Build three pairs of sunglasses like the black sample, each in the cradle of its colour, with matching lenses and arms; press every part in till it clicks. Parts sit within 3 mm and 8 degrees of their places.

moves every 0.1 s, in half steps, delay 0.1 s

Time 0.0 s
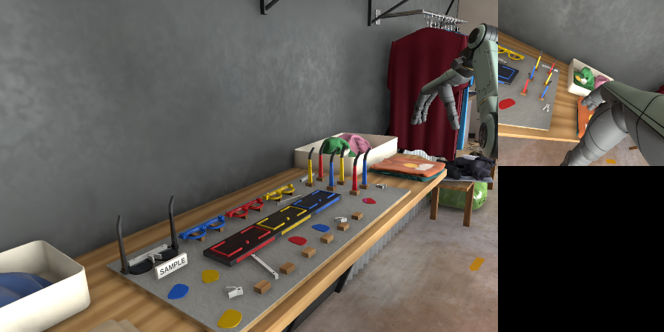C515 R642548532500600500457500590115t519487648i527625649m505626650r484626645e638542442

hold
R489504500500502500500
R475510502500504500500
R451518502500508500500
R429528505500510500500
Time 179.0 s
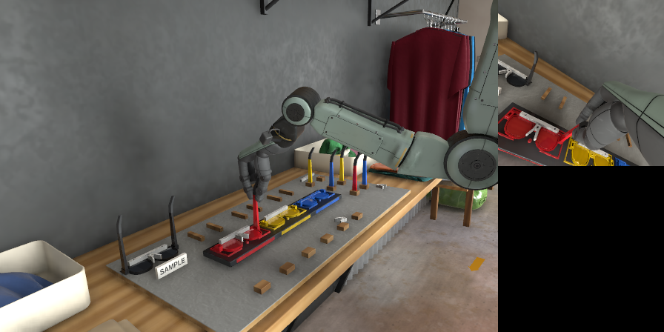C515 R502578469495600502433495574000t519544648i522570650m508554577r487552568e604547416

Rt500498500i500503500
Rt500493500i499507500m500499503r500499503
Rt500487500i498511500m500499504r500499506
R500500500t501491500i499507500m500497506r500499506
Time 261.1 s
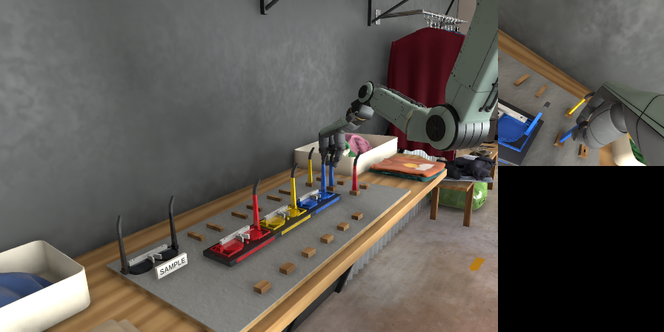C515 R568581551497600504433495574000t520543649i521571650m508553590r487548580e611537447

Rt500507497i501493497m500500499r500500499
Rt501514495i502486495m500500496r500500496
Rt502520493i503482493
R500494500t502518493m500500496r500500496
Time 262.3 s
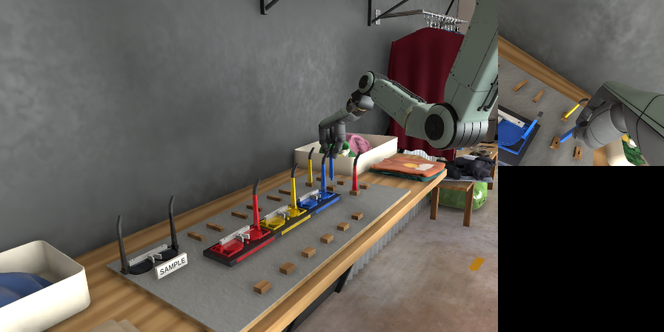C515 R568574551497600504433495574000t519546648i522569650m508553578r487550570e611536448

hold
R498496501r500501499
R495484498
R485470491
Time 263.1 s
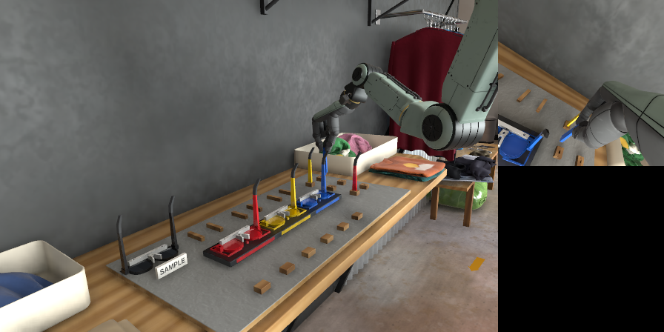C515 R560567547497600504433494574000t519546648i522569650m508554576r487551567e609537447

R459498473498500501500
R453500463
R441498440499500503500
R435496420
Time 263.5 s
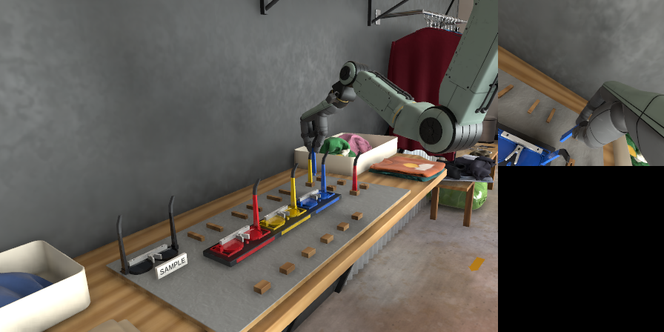C515 R550566540497600504433495574000t520546648i522569650m508554576r487551567e606538443

R451496421499500503500
R469498435
R485500452
R490502459
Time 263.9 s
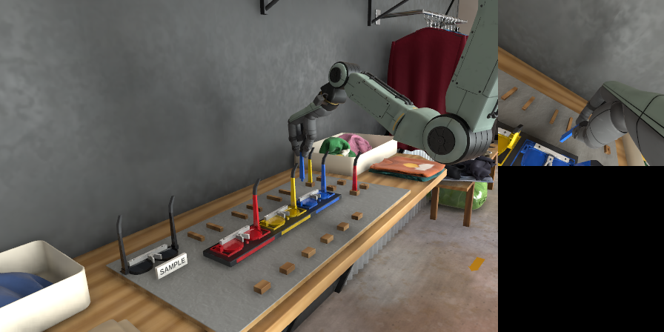C515 R539565524495600504433494574000t520546648i522569650m508554576r487551567e606540433

R485512446
R480524430498500501500
R485532446
R493532473
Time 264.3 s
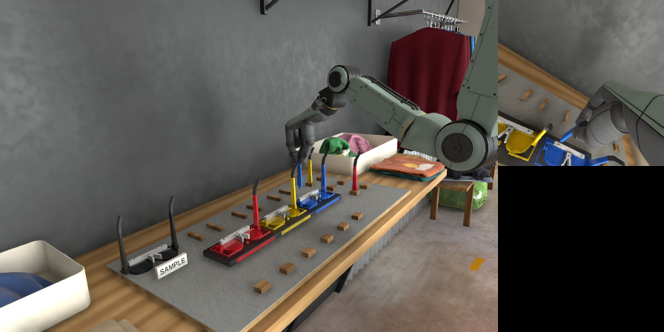C515 R535568512495600503433495574000t520546648i522569650m508554576r487551567e608542425

R500522494
R500508500
hold
hold
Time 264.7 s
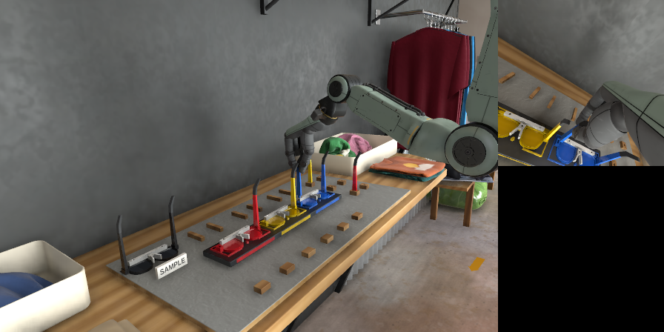C515 R535572508495600503433494574000t520546648i522569650m508554576r487551567e610543422

hold
hold
R501510504
R501520504500498500500
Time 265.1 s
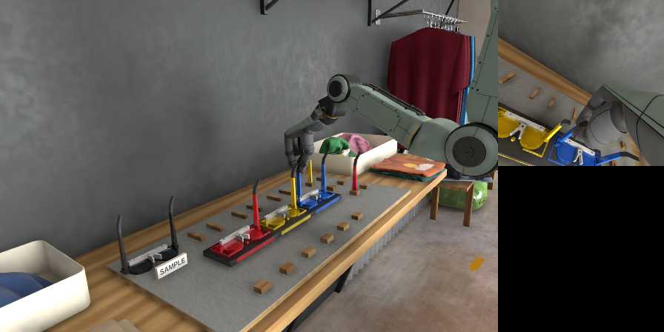C515 R534572508495600503433494574000t520546648i522569650m508554576r487551567e610543422

R501518502
R500510500
R500508500
R500508500
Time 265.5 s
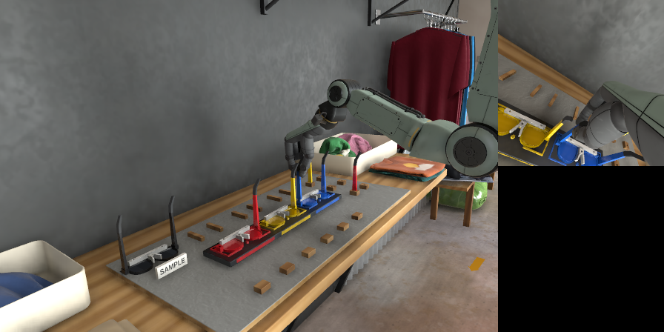C515 R535575509495600503432494574000t520546648i522569650m508554576r487551567e611543421

hold
hold
R500500500
R501494497
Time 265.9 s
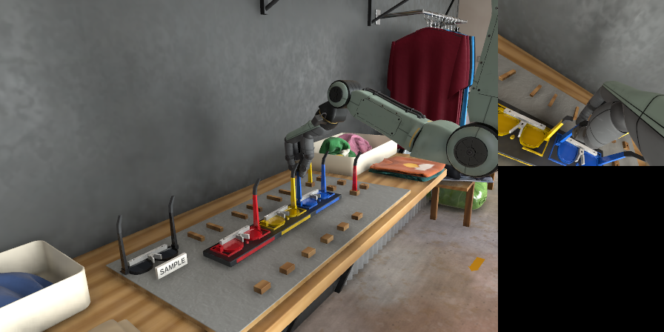C515 R535576509494600503432494574000t520546648i522569650m508554576r487551567e611543421

R499496498500498500500
R499500498502496499500
R502502499t504518493
R502504499
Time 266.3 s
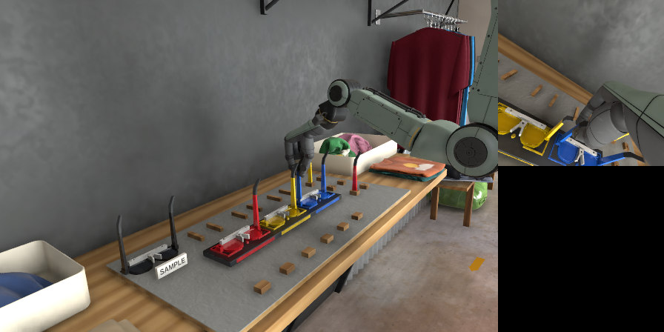C515 R535575508495600503431494572000t520545648i522569650m508554576r487551567e611543421

R500506500
R500508500
hold
hold
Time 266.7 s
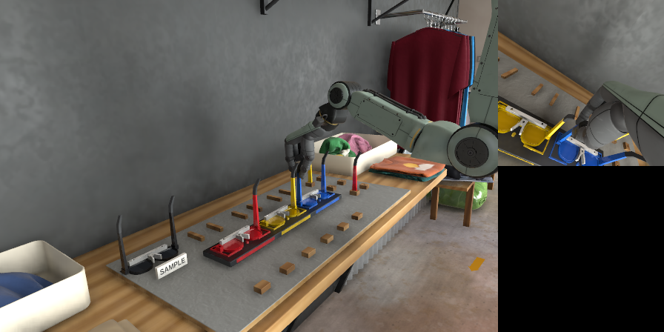C515 R535577508495600503431494572000t520545648i522569650m508554576r487551567e611543421

R500500500
hold
Rt503522492i504479492
R500504500t505533485i507468485m500500501
R500508500t505535483i507466483
R500510500t505535483
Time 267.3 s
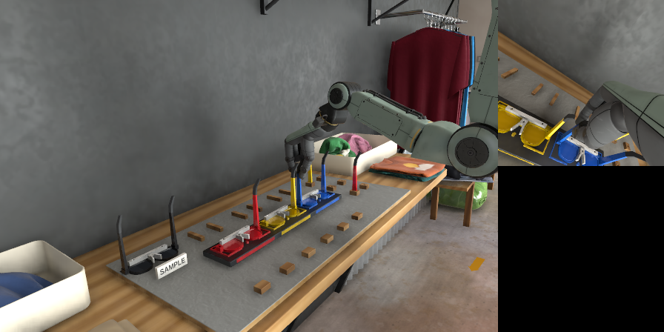C515 R535577508495600503431494572000t520546648i522569650m508554576r487551567e611543421

R500512500
R502514499
R502518499
R502516499
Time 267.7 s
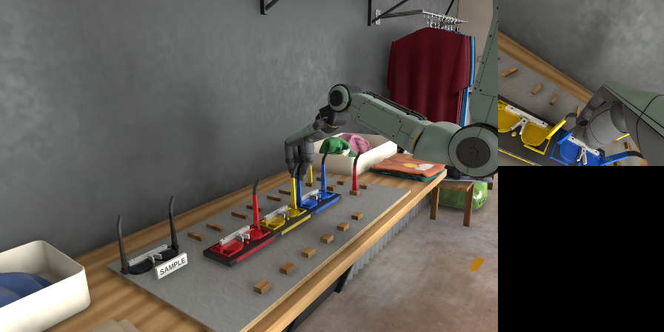C515 R535578508495600504431494572000t520546648i522569650m508554576r487551567e611543421

R502516499497500499500
hold
hold
R502508499
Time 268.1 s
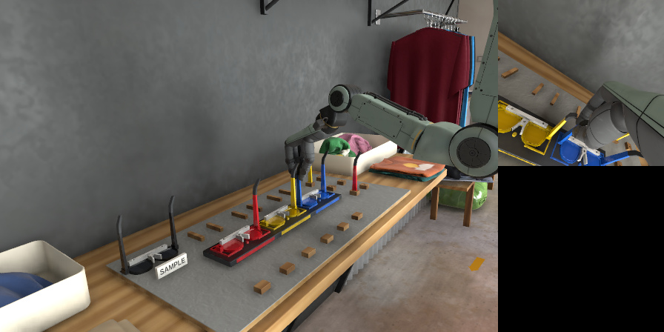C515 R535578508494600503431493572000t520547648i522569650m508554576r487551567e611543421

R502504499t504526489i505473488m500500499
R500502500t501509497i501491497m500500499
Rt500499500i500501500m500500501
Rm500500501
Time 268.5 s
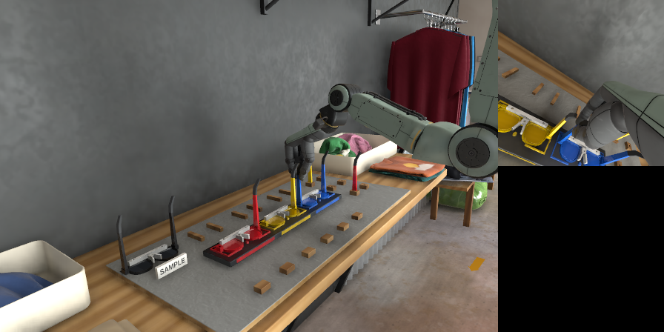C515 R535578508495600503431494572000t520546648i522569650m508554576r487551567e611543421

hold
Rt500500499i500500499
Rt500498500i499502500
Rt500492500i499507500m500500502r500499503
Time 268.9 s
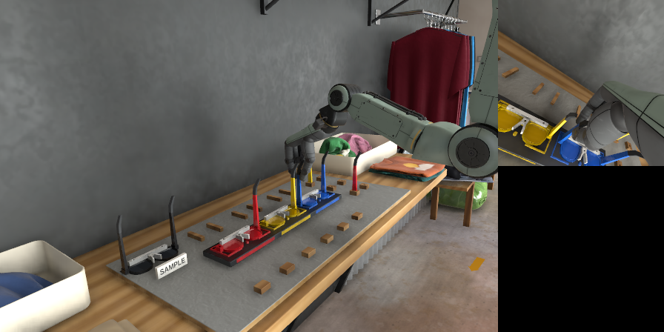C515 R535578508495600503431494572000t520544648i521571650m508554577r487551567e611543421

Rt500487500i498511500m500497505r500498507
Rt500490500i499507500m500499505r500497508
Rt500496500i500502500m500497506r500499507
Rt500500501m500498505r500500505
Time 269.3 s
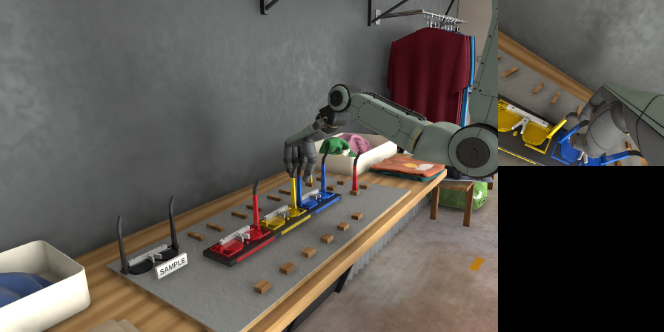C515 R535578508495600503431494572015t520532648i520581650m508552582r487548575e611543421

R500498500t500498501i500501500m500499504
R502484499t500494500i499505500m500500503r500500502
R506468498i499505500m500501502
R509456494m500501502
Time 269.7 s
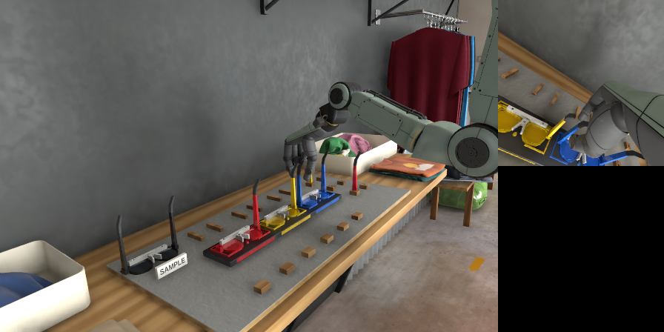C515 R535576508495600503431494572019t520529649i520583650m508550587r487549579e611543421

R511448491
R513446488m500501502
R514450492
R514462507
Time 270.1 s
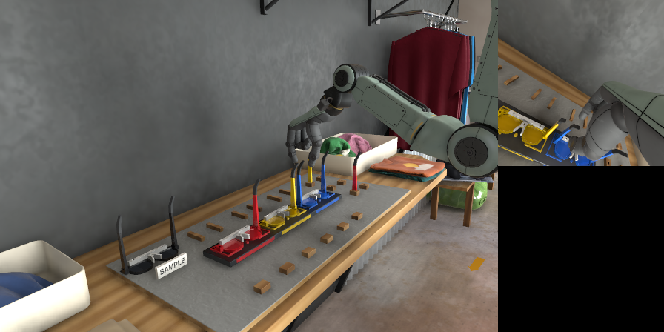C515 R538565506495600503431494572023t520527648i520586650m508552589r487549579e611543421

R516474528t500501500i500498500
R521490563t500504500i501495500
R527504595499502498500
R531508615t500504500i500496500
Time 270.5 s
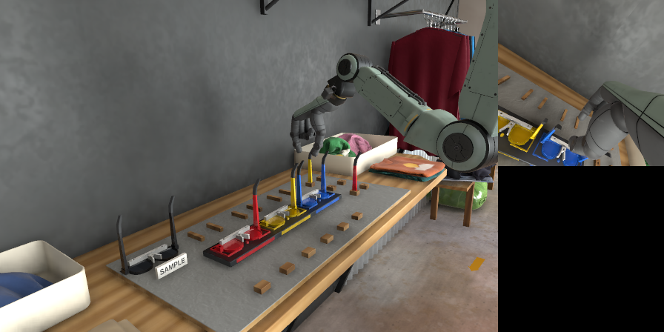C515 R542560515495600503431494572020t520529648i520583650m508552589r487549579e609542427

R533510620502502499500t500497500i499504500
R535510619
R535510619502502499500
R533508614
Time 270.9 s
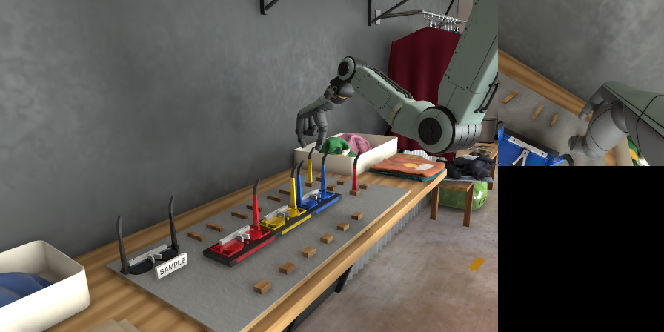C515 R549563542496600503432495573022t520527648i520585650m508552590r487549579e605537444

R528508601504502499500t500501500i500498500
R519506574t500505500i501495500
R512504547
R506502521i500496500
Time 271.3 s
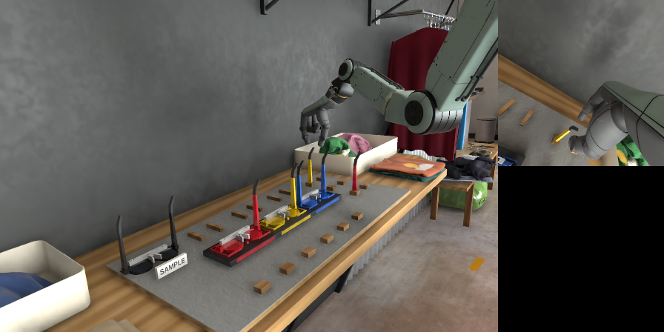C515 R555564562496600503433495574019t520530648i520583650m508552590r487549579e604530460

Rt500502500i500496499
Rt501513497i502485496m500500497r500500498
Rt500501500i499500500m500501500r500500501
R498502501t500505499i500496499m500500499r500500499
